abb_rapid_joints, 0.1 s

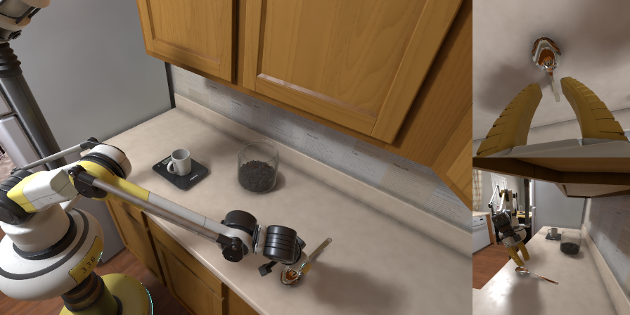R joints -1 62 111 25 73 -57, 856 118 78, 29 40 -87, -81 58 0, 36. Torso joints 170. Camera 758 -355 859, -18 75 -64, 97 25 2
MoveAbsJ [-1.0,61.7,111.5,24.7,72.9,-57.3], vmax, fine, tool0;
g_MoveTo 35.9;
Set_torso [169.6];

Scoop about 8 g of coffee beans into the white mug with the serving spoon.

MoveAbsJ [-1.1,61.8,111.9,24.9,72.4,-57.3], vmax, fine, tool0;
g_MoveTo 35.5;
